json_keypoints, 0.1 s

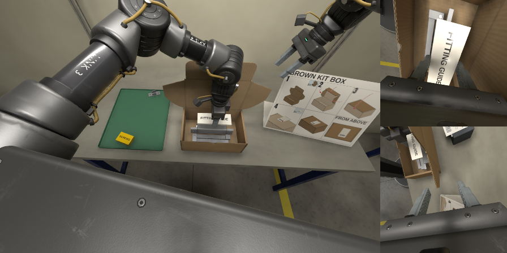R 668 -205 325, -8 42 -91, 98 19 0, 60. L 515 0 141, 4 1 -100, 98 18 4, 55. Base. Head 14 59. Camera 117 14 698, 51 12 -85, 23 -97 0
{"right": {"points": [677.9, -255.0, 433.4, 628.7, -212.9, 324.6, 707.6, -197.5, 324.6]}, "left": {"points": [510.8, -1.6, 261.1, 551.9, 6.5, 142.6, 478.7, -7.2, 139.7]}, "base": [0.0, 0.0, 0.000], "head": [0.237, 1.022]}

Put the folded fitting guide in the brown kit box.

{"right": {"points": [677.7, -253.4, 433.7, 628.6, -211.4, 325.0, 707.6, -196.1, 324.9]}, "left": {"points": [511.0, 0.2, 259.9, 547.3, 7.3, 141.3, 484.0, -4.8, 138.8]}, "head": [0.235, 1.022]}
